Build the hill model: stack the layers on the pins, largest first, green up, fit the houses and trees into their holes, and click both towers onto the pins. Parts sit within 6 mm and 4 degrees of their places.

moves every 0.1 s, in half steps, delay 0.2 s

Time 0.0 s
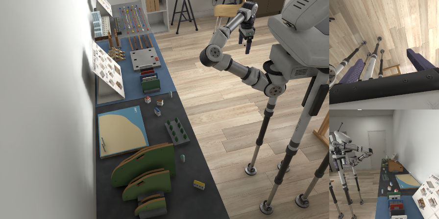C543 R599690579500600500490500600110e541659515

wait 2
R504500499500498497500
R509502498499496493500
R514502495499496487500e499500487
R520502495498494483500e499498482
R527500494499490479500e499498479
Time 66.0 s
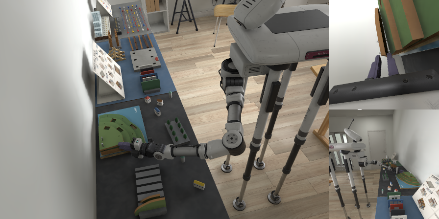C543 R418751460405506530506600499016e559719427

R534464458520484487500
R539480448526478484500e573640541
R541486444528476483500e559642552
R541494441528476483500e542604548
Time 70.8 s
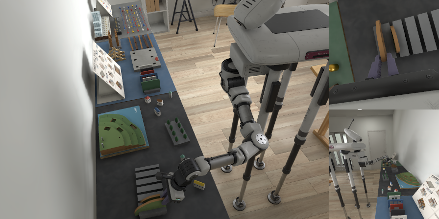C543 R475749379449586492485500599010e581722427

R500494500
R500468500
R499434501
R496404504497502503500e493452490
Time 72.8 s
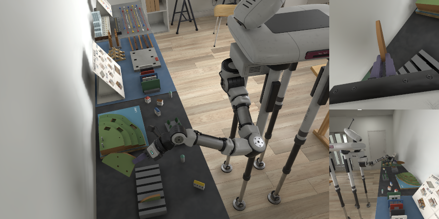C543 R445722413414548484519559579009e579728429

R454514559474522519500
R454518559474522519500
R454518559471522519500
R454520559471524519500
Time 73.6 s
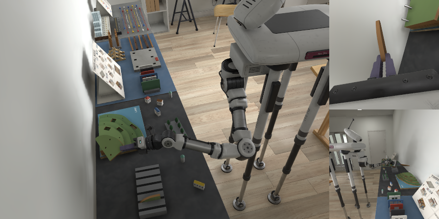C543 R426728436402520501518589543009e572740433

R456520559472522520500
R458522561472522517500
R459522559472522517500
R461522555472522517500
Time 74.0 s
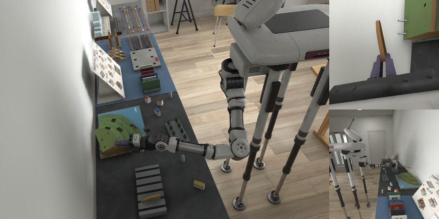C543 R417733448401508513510597523009e566740433

R464524552475520517500
R471528540481516512500
R482532528488510508500
R491522511
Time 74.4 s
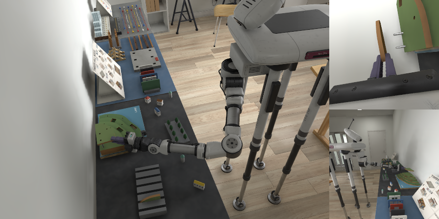C543 R410737460404499527500600504009e557729430

hold
hold
hold
R503512500
R504524499499500501500
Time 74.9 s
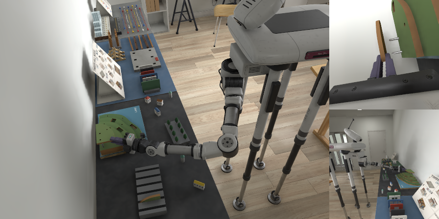C543 R408741462404498529498600500009e553728431

R503526497497500500500
R501522499499500499500
R501518501500500497500
R501518501500500497500
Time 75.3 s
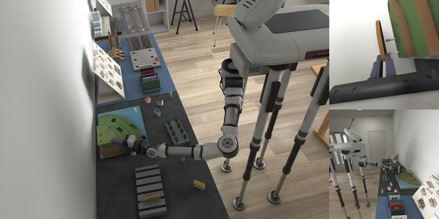C543 R408745462404498529498600499009e553730431

R500514500499500496500
R500512500499500493500
R500512500499500490500
R500510500499500490500
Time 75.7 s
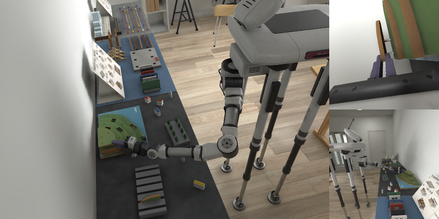C543 R408748462404500529500600499009e553730431

R500506500
hold
hold
hold
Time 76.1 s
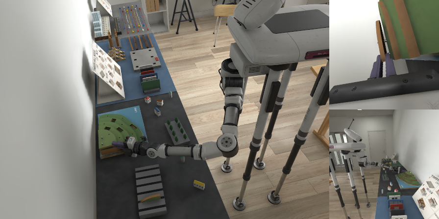C543 R408750462405506529506600498009e552728431

R500500500500500500510
R500500500500500500507
hold
hold
R503506500
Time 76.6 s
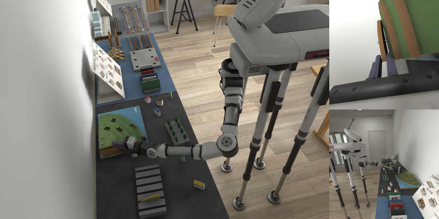C543 R408749462405506529505600498018e552728431

R517504495
R534504490
R552504482
R556500481
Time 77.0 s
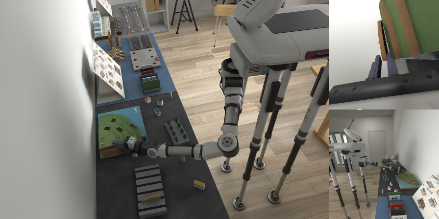C543 R410749461405506529506600498015e553728430

R545472483501500499500
R527446486503496497500
R518448475509488489500
R520468463515480481518
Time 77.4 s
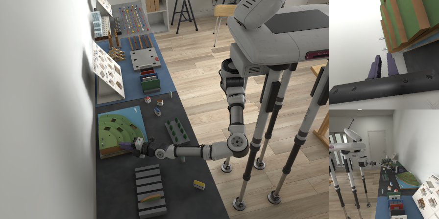C543 R420746458404506529506600499016e563725428

R520486454518474478500
R519496455518474478500e527572524
R519502455518474478500e517566525
R520504454518472478500e509546519
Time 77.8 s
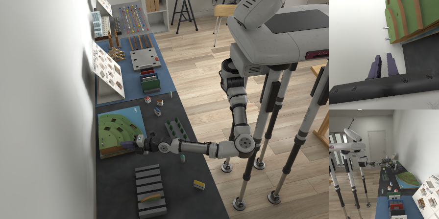C543 R424740450403516516518598511016e570728428

R520504454518472478500e504528513
R520504454519472477500e498514507
R520502454519472477500
R520504457517472477500
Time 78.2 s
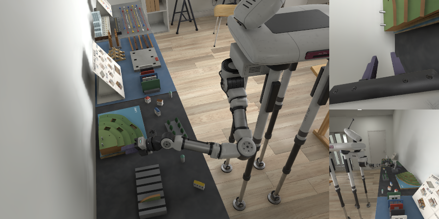C543 R428741441405531501530592527034e573738432

R520504457517474477500
R523504457518474478500
R524504456519472477500
R523504457518472475500
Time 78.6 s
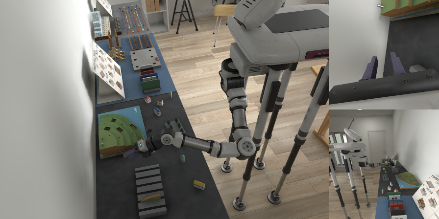C543 R432742432412546489537581545034e572737432

R523502457517474477500
R523504457518474478500
R523504457518474478500
R524504459519472477500e481460488
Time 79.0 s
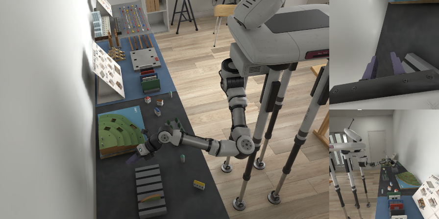C543 R437743423424562480539568561034e569732430

R524502461518472475500
R526502460518472475500
R526502460517474477500
R526502460518474478500
